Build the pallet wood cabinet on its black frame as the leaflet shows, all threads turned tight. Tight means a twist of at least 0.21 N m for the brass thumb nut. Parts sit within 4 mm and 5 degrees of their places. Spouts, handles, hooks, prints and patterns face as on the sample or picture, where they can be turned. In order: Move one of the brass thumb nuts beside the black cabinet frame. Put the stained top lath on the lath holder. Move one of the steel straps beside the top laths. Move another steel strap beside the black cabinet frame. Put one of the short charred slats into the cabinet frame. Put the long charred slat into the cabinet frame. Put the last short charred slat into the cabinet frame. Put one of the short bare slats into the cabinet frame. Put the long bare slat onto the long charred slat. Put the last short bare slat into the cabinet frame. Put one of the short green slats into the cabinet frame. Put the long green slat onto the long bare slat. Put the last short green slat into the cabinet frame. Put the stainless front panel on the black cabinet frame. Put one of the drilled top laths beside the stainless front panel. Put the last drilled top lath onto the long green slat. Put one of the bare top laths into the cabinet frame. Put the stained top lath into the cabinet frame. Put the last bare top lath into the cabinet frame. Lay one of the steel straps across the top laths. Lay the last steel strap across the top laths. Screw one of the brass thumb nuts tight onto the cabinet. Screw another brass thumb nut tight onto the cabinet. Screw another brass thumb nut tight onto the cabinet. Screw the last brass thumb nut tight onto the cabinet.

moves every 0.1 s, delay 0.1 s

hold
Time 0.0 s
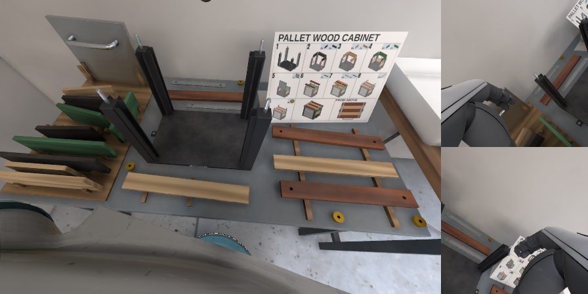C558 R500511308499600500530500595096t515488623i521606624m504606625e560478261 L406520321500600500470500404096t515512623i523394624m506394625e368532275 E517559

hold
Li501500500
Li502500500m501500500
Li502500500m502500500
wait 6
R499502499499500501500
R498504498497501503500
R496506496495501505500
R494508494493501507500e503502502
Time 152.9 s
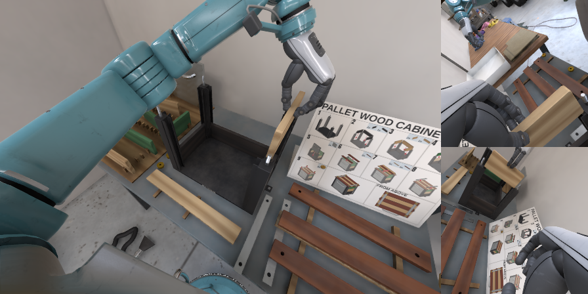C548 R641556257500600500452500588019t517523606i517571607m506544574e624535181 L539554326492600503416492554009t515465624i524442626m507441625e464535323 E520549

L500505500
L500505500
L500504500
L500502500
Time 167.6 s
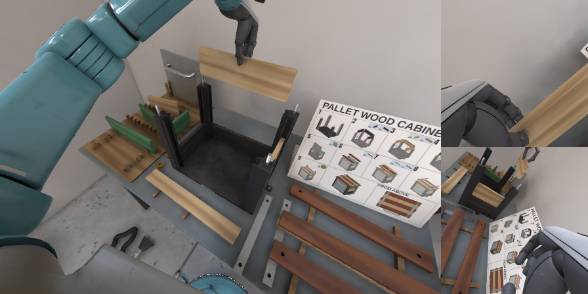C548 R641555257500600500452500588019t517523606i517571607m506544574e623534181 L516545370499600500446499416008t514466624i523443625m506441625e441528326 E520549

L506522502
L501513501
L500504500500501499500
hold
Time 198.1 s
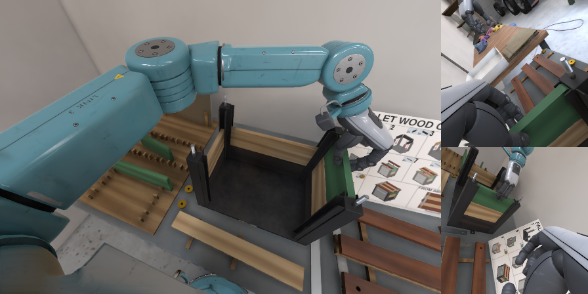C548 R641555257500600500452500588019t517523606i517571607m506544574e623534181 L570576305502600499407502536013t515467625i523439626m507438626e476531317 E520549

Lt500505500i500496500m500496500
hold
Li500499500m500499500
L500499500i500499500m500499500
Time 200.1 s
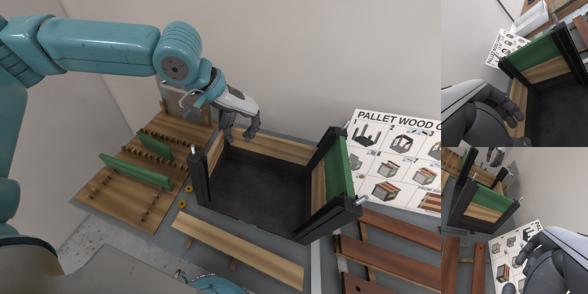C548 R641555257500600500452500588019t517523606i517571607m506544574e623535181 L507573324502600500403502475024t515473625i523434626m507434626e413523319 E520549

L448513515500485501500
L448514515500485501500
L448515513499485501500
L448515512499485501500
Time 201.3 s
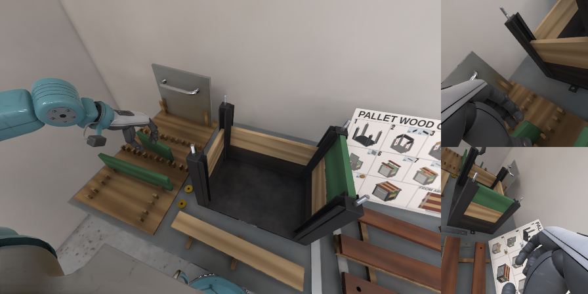C548 R641555256500600500452500588019t517523606i517571607m506544574e623534181 L439594336500600500442500419024t515473625i523434626m507434626e369541274 E520549

L457530494500484500500
L463533494500486500500
L476530496500491501500
L489523498500496501500
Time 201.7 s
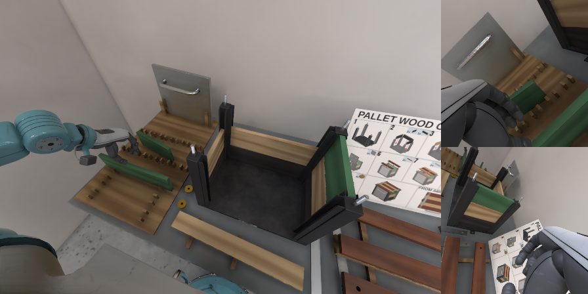C548 R641555257500600500452500588019t517523606i517571607m506544574e623534181 L422608334501600500461500408024t515473625i523434626m507434626e365545259 E520549

L497513500
L499505500
L500501500
hold
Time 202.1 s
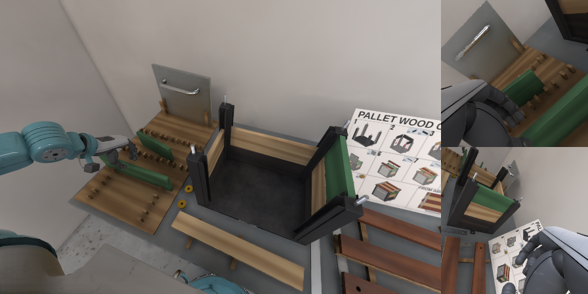C548 R641555257500600500452500588019t517523606i517571607m506544574e623534181 L421613334500600500463500407024t515473625i523434626m507434626e365545259 E520549

hold
L500505501500499500500e500504501
L500510501
L500512500
L500511500
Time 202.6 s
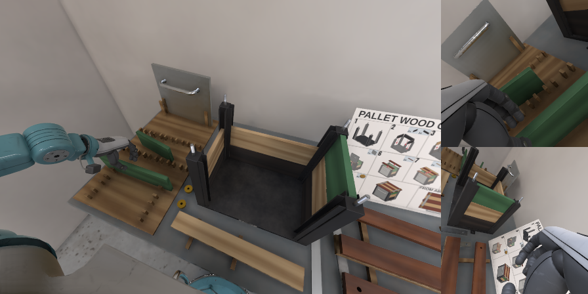C548 R641554256500600500452500588019t517523606i517571607m506544574e623534181 L420614334500600500464500407024t515473625i523434626m507434626e365545259 E520549

L500510499
L499508500
L500505500
hold
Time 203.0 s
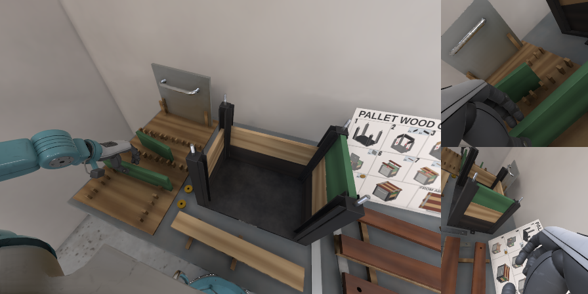C548 R641554256500600500452500588019t517523606i517571607m506544574e623534181 L420618334500600500464500407024t515473625i523434626m507434626e366545261 E520549

L500500500
hold
Lt501496500i500504500m500503500
Lt501494500i500506500m500506500
Lt500494500i500506500
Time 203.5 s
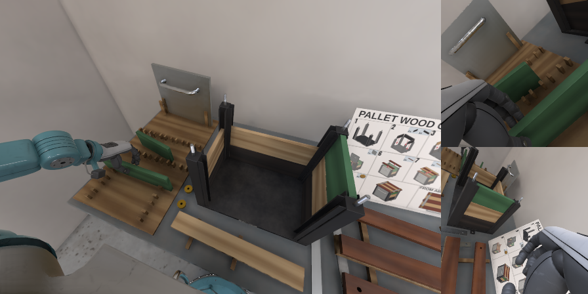C548 R641554256500600500452500588019t517523606i517571607m506544574e623534181 L420619334500600500464500407021t515471625i523436626m507435626e366545261 E520549

Lt500494500i500507500m500506500
Lt500495500i500506500m500506500
Lt500500499i500502499m500506499
Lt501491497i499505498m499503498
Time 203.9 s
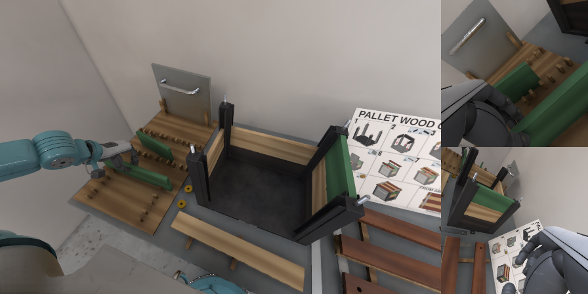C548 R641554256500600500452500588019t517523606i517571607m506544574e623534181 L420619334500600500464500407011t515467625i524442626m507441626e366545261 E520549

Lt502482494i499508497m499505497
L500499500t502476491i498510496m499508495
L500492500t502478492i498511496
L501484500m500509495
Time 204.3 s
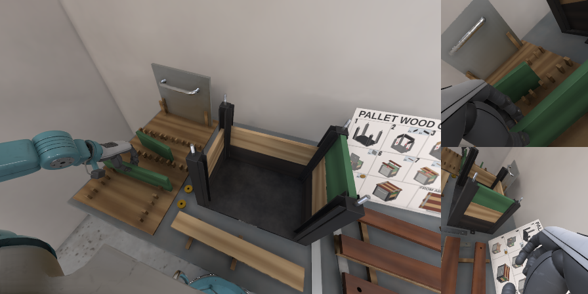C548 R641554256500600500452500588019t517523606i517571607m506544574e623534181 L420618334500600500464500407008t515466624i524442626m506442625e366545261 E520549

L502478501
L506473503
L515467508
L524462512
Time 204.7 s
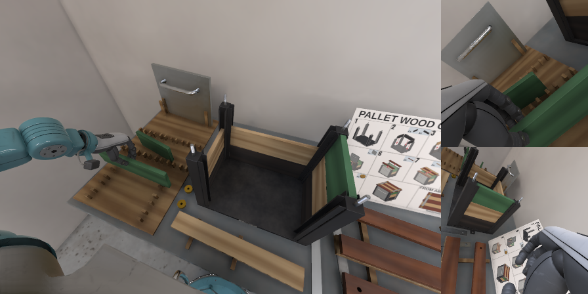C548 R641554256500600500452500588019t517523606i517571607m506544574e624534181 L422608335500600500464500407008t515466624i524442626m507442625e365544259 E520549

L530459514
L533458515
L534458516
L535459516
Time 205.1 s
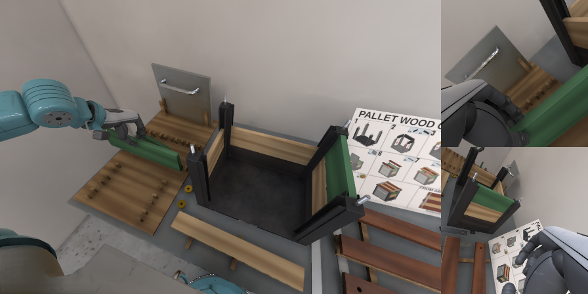C548 R641554256500600500452500588019t517523606i517571607m506544574e623534181 L435591341500600500464500407008t515466624i524442626m507442625e368542271 E520549

L537460515e518483542
L538460513e521479542
L540462511e525477540
Re499499499 L542465509e528476537
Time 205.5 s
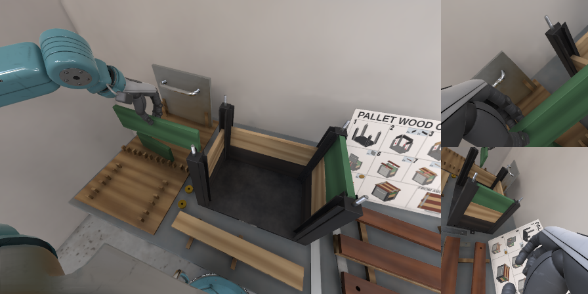C548 R641555257500600500452500588019t517523606i517571607m506544574e624535181 L451575347500600500464500407008t515466624i524442626m507442625e376536290 E520549

L544467507e533475535
L546468504e535474532
L548471501e537476529
L550474498e541475526
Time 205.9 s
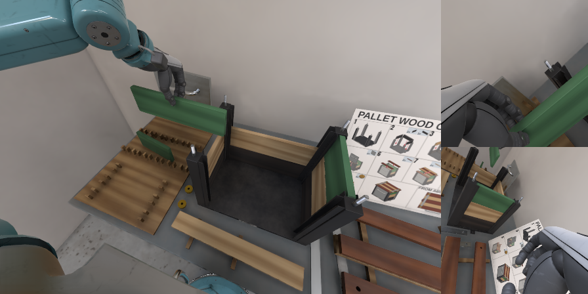C548 R641555257500600500452500588019t517523606i517571607m506544574e623534181 L471560349499600500464500407008t515466624i524442626m507442625e390525305 E520549

L551477496e542476522
L551478495500501499500e545477518
L551479496
L552479496
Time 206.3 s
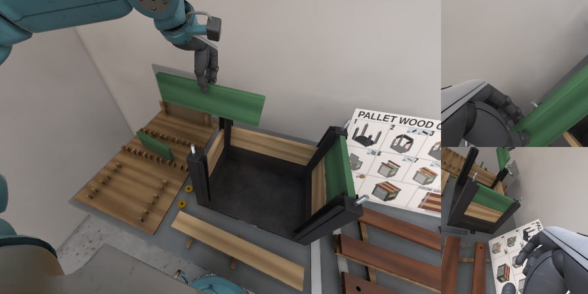C548 R641555257500600500452500588019t517523606i517571607m506544574e623534181 L493550347500600500463500407008t515466624i524442626m507442625e409514315 E520549

L552480495
L552481496
L553484497e553484500
L553488498t503478492i498511496
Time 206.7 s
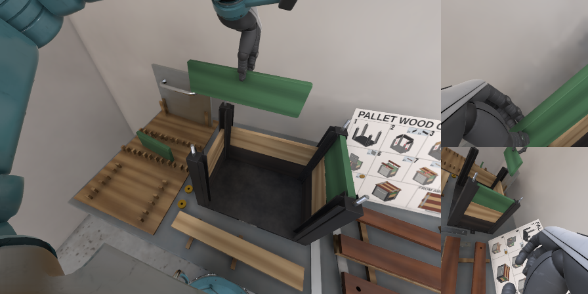C548 R641555257500600500452500588019t517523606i517571607m506544574e623534181 L515542346500600499463499407008t515466624i524442626m507442625e431507319 E520549

L550496499
L545507500
L536518501
L525525501
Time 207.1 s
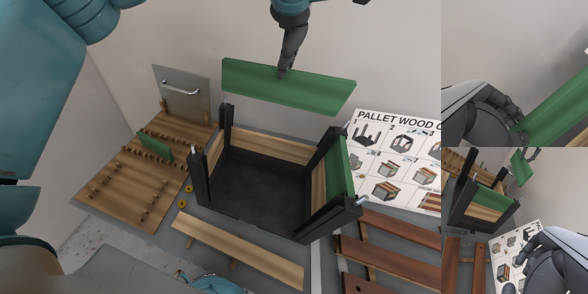C548 R641555257500600500452500588019t517523606i517571607m506544574e623534181 L536542345500600500463500407008t515465624i524442626m507441625e453505317 E520549

L514526501e511510502
L505523500e504508503
L501514500e501504502
hold
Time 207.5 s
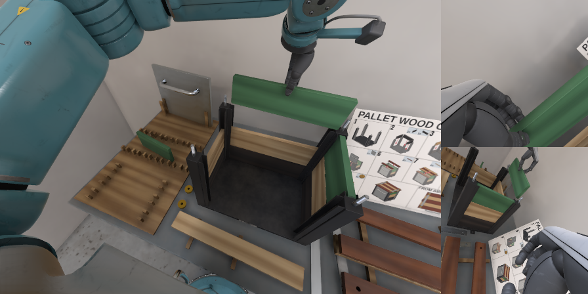C548 R641555257500600500452500588019t517523606i517571607m506544574e623534181 L542553345500600500463500407008t515465624i524442626m507441625e459509318 E520549

hold
hold
L499500500500498499500
L497501501500496499500
L497502501500496499500
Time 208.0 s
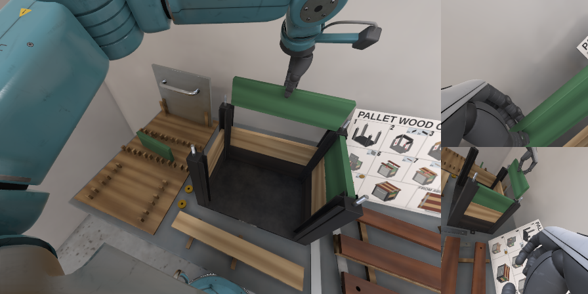C548 R641555257500600500452500588019t517523606i517571607m506544574e623534181 L542554345501600500464500407008t515465624i524442626m507441625e459510318 E520549

L498504501
L500505500
L500505500t504478492
L500505500
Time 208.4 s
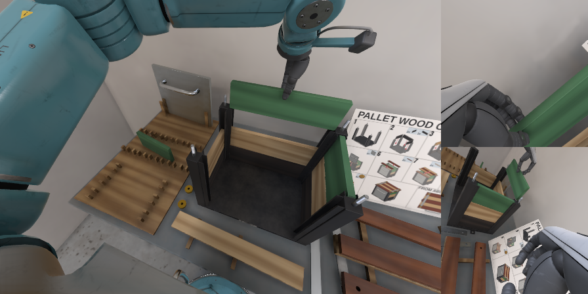C548 R641555257500600500452500588019t517523606i517571607m506544574e623534181 L541555346502600500468501405008t515465624i524442626m507441625e458510319 E520549

L500504500
hold
hold
hold
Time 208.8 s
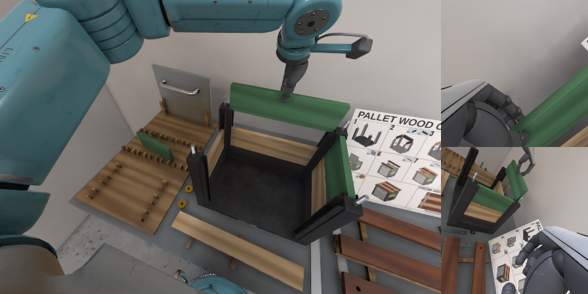C548 R641555257500600500452500588019t517523606i517571607m506544574e623534181 L541557346502600500468501405008t516465624i524442626m507441625e458511319 E520549

L500509500
L500520500
L500531500
L500535500
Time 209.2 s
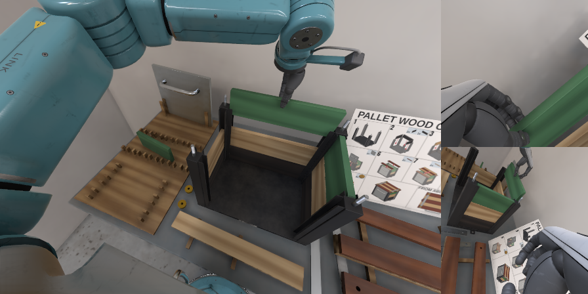C548 R641555257500600500452500588019t517523606i517571607m506544574e623534181 L541563346502600500467501405008t516465624i524442626m507441625e458513320 E520549

L500530500
L499521500e500507502
L499513500
L500508499
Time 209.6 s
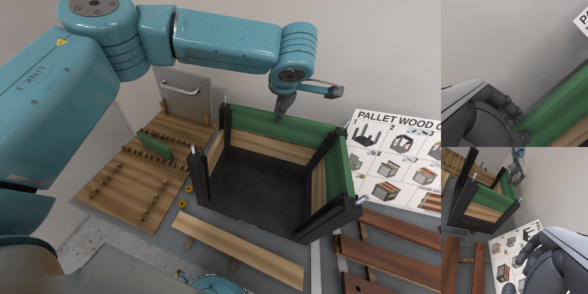C548 R641555257500600500452500588019t517523606i517571607m506544574e623534181 L541575346501600500467501405008t516465624i524442626m507441625e459519322 E520549

hold
L500501500
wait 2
L500500500t502489497i498506498m499505498
Lt500501500i500501500m500501500
Li500499500m500499500
L500500500t500501500i500498500m500498500
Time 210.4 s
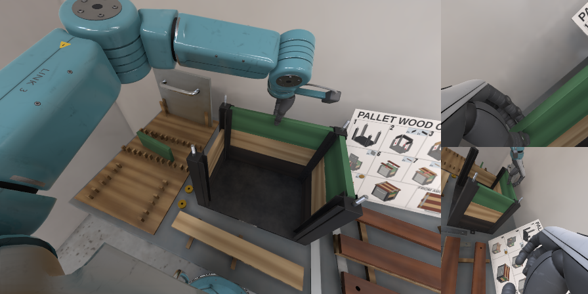C548 R641555257500600500452500588019t517523606i517571607m506544574e623534181 L541576346502600500467501405011t515467625i524442626m507441625e459520322 E520549

Lt500501500i500498500m500498500
Lt500502500i500497500m500497500
Lt500505500i500494500m500495500
Lt500504500m500496500
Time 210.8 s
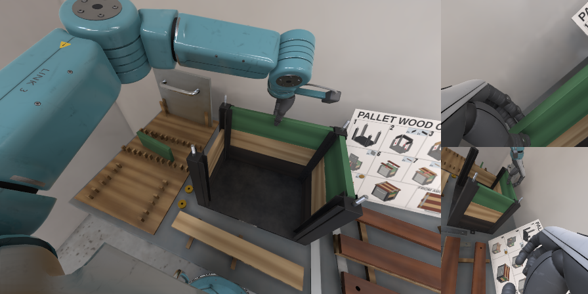C548 R641555257500600500452500588019t517523606i517571607m506544574e623534181 L541576346502600500467501405016t515469625i524438626m507438625e459520322 E520549

Lt500502500i500497500m499498500
L500498500
L500491500t500501500i500499500m499499500
L499483500
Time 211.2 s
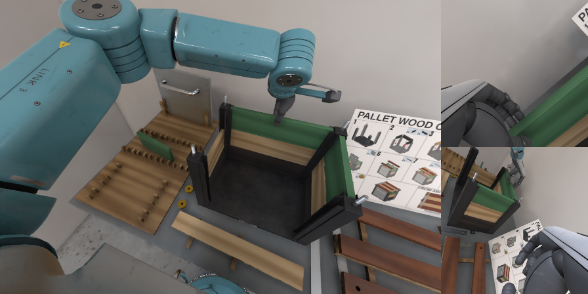C548 R641555257500600500452500588019t517523606i517571607m506544574e623534181 L541576346501600500467501405022t515472625i524434626m506435625e459520322 E520549

L492478499m500499500
L483477498500501500500
L469478497500502500500
L458482496500502500500e457487500
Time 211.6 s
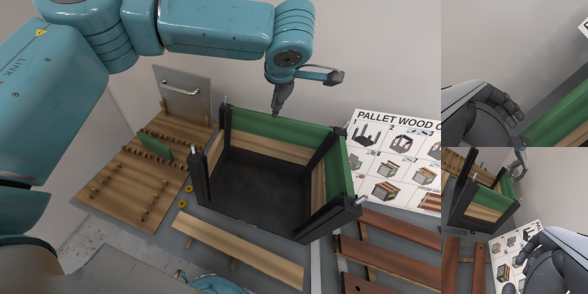C548 R641555257500600500452500588019t517523606i517571607m506544574e623534181 L536566345502600500467501406024t515473625i524433626m506434625e454516322 E520549

L451489496500503500500e450492499
L448497496500504501500e447498497
L448504497500504501500
L448509498499504501500
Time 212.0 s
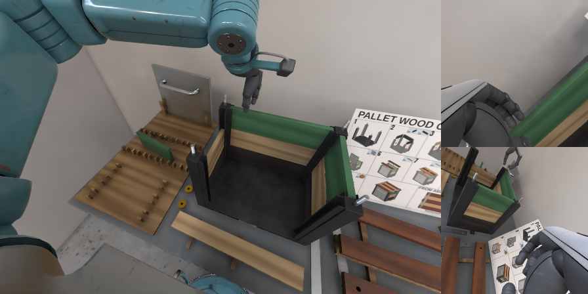C548 R641555257500600500452500588019t517523606i517571607m506544574e623534181 L514562344502600501462502407024t515473625i524433626m506434625e433513321 E520549

L449513500499504501500
L450515503499504501500
L451518506500504501500e451518482
L452520509500503501500e455518479
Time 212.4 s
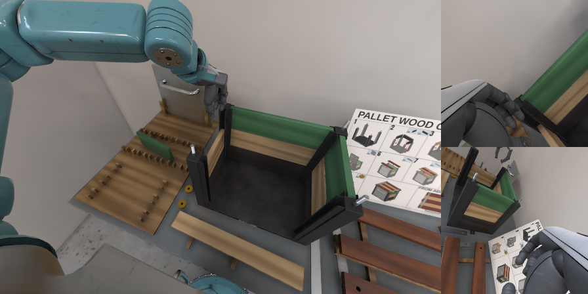C548 R641555257500600500452500588019t517523606i517571607m506544574e623534181 L492568344501600500456501410024t515473625i524433626m506434625e410519317 E520549

L454523512500503501500e459519477
L455525514
L456526515499502500500
L457527515499503500500
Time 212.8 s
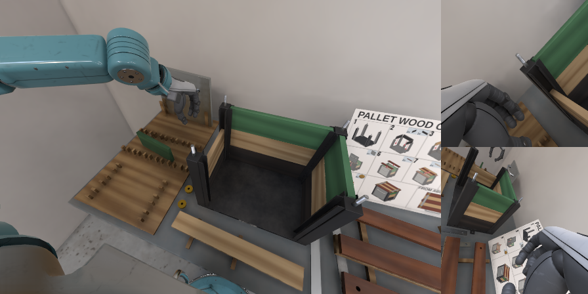C548 R641555257500600500452500588019t517523606i517571607m506544574e623534181 L473578350501600500453501412024t515473625i524433626m506434625e392528308 E520549

L458528515
L459528516501502501500
L459529516501502501500
L459530515500502500500
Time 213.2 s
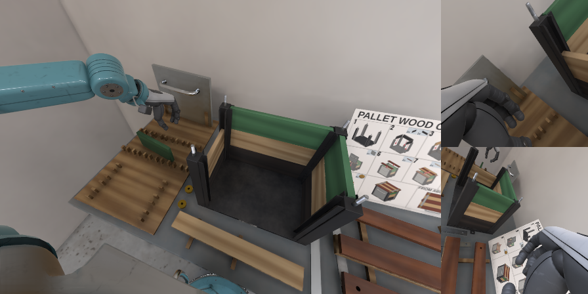C548 R641555257500600500452500588019t517523606i517571607m506544574e623534181 L455591357500600500449500414024t515473625i524433626m506433625e381535298 E520549

L459530515500502500500
L461530515500502500500
L465529513
L471527511500501501500
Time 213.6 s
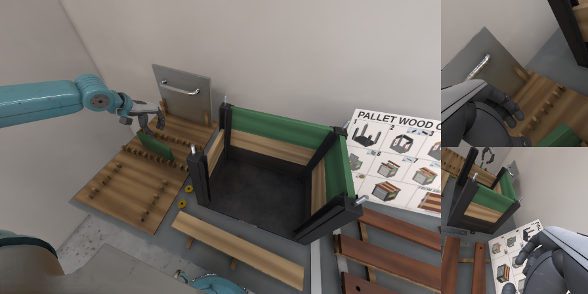C548 R641555257500600500452500588019t517523606i517571607m506544574e623534181 L438604363500600500447500415024t515473625i524433626m506433625e377539292 E520549

L481522507
L491517504501501500500
L497509501
L499504500
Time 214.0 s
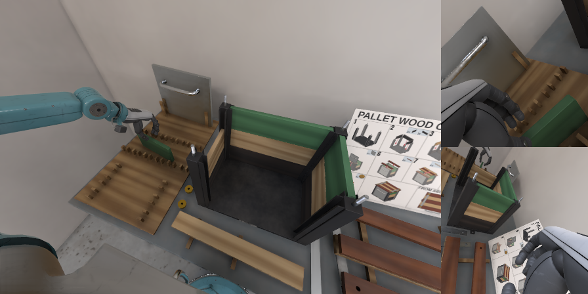C548 R641555257500600500452500588019t517523606i517571607m506544574e623534181 L430613366500600500446500416024t515473625i524433626m506433625e376541291 E520549

hold
hold
hold
L501504500
L501509500
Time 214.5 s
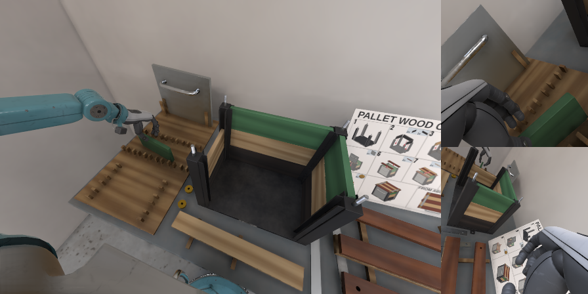C548 R641555257500600500452500588019t517523606i517571607m506544574e623534181 L430613366500600500446500416024t515473625i524433626m506433625e377541291 E520549

L500512500
L500512500
L500510500
L500508500
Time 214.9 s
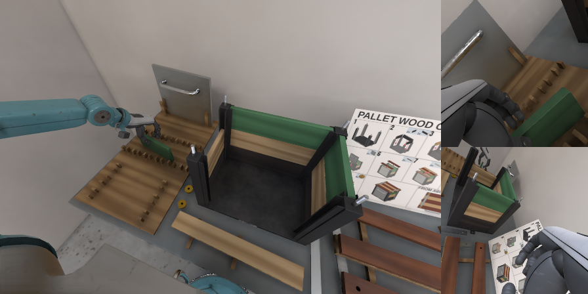C548 R641555257500600500452500588019t517523606i517571607m506544574e623534181 L431618366500600500446500416024t515473625i524433626m506433625e377542293 E520549

L500505500
hold
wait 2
Lt500494500i499507500m500505500
hold
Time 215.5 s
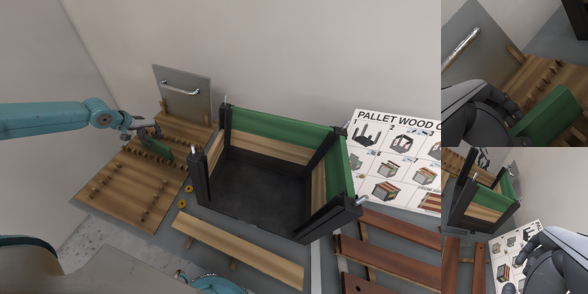C548 R641555257500600500452500588019t517523606i517571607m506544574e623534181 L431620366500600500446500416024t515473625i524433626m506433625e378542293 E520549

Lt500494500i500508499m500505500
Lt500494500i500508499m500506500
Lt500499500i500502500m500505500
Lm500506499
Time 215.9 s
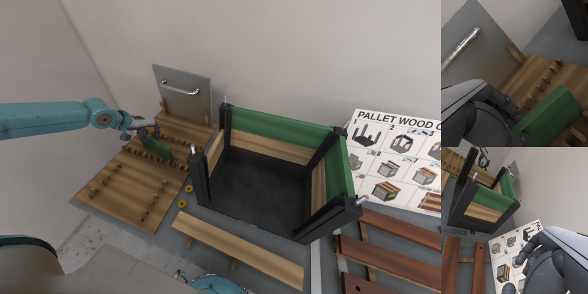C548 R641555257500600500452500588019t517523606i517571607m506544574e623534181 L431620366500600500446500416011t515467625i524441626m506440626e378542293 E520549

Lt501490497i499505498m500503498
Lt502483494i499508497m500504497
Lt502477492i498510496m499507496
Lt502479493
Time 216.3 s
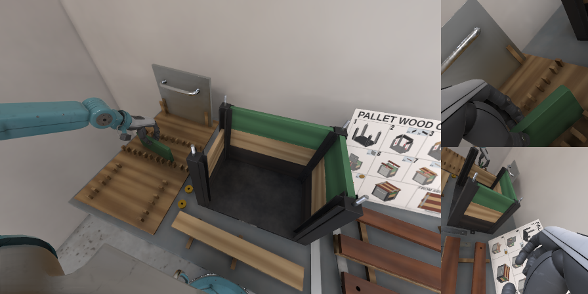C548 R641555257500600500452500588019t517523606i517571607m506544574e623534181 L431620366500600500446500416009t515466625i524442626m507442625e378542293 E520549

L500495500i498511496m499509496
L500488500t502481493
L501480500
L502473499500502500500
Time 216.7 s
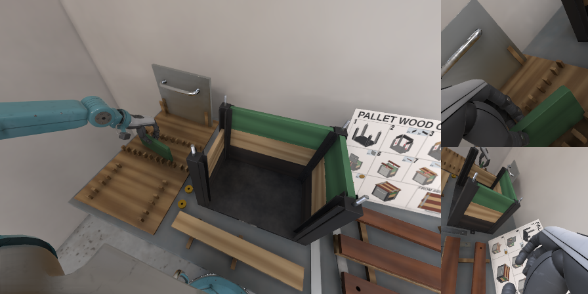C548 R641555257500600500452500588019t517523606i517571607m506544574e623534181 L431618366500600500446500416008t515465625i525442626m506441625e377542292 E520549

L506466497499507500500
L512459494500512500500
L517457492500516500500
L518458491500518500500
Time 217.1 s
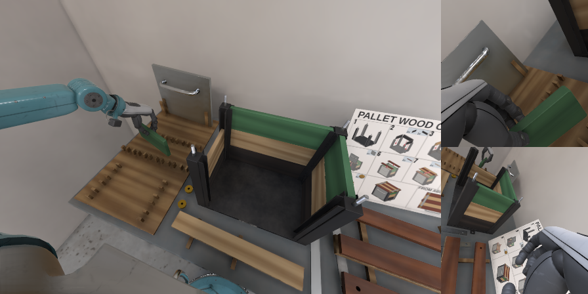C548 R641555257500600500452500588019t517523606i517571607m506544574e624534181 L433603365500600500438500422008t515465625i525442626m506441625e376540290 E520549

L520458490500519500500e503490506
L522459490500519500500
L523460489499518500500
L524461488499518500500
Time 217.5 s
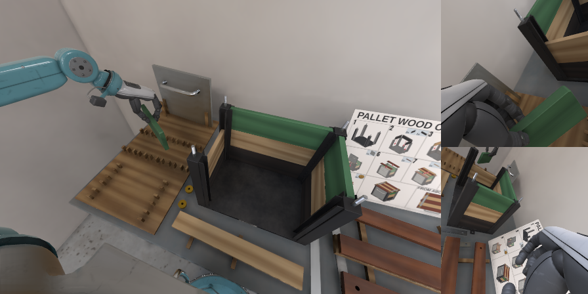C548 R641556257500600500452500588019t517523606i517571607m506544574e624534181 L442586361500600501419501442008t515465625i525442626m506441625e377537292 E520549

L527460488500518500500
Re499500500 L528461487500518500500e513484516
L529462486499518500500e515482518
L530462486500518500500e518483517
